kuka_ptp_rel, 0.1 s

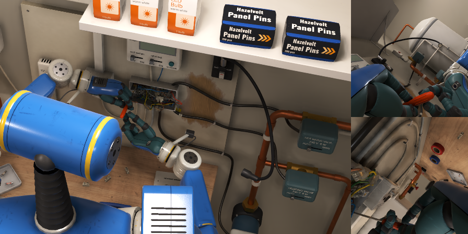R joints 16 22 -13 87 127 -52 93, 600 -81 288, 29 57 77, 23 74 -63, 0, tips 14 38 124, 17 57 125, 6 44 70. L joints 57 24 -35 68 115 -62 -73, 626 -80 300, 7 -61 -79, 13 79 -60, 0, tips 11 -44 123, 17 -50 125, 6 -45 63. Torso joints 752. Camera -590 -215 1515, 70 0 -71, 6 -100 6

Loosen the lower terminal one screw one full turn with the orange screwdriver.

R: PTP_REL {A1 -0.96, A2 -0.47, A3 0.08, A4 1.33, A5 -1.60, A6 1.73, A7 -2.09}
R: GRIP(13.9)
